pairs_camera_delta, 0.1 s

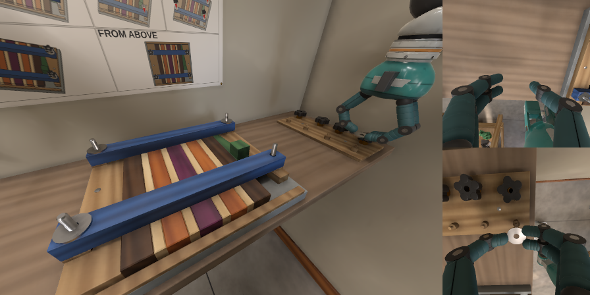R 315 -26 333, -1 83 56, 47 50 -73, 20, tips 0 -20 130, 12 16 130, -12 17 130. L -351 41 80, 0 83 56, 89 -26 38, 44, tips 0 31 145, 12 -30 147, -12 -30 146. Base. Head -22 33. Camera 210, 0 -84 -55

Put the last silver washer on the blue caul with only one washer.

R: position x=-36 y=-18 z=-28 rotation rx=-0.2 ry=-0.1 rz=+0.0 grip=-15 thumb thumb_x=+0 thumb_y=+2 thumb_z=-2 index index_x=+0 index_y=-2 index_z=-1 middle middle_x=+0 middle_y=-3 middle_z=-1 | L: position x=+0 y=+0 z=+0 grip=+1 thumb thumb_x=+0 thumb_y=+0 thumb_z=+0 index index_x=+0 index_y=+0 index_z=+0 middle middle_x=+0 middle_y=+0 middle_z=+0 | base forward=+0 left=+0 turn_left=+0.0
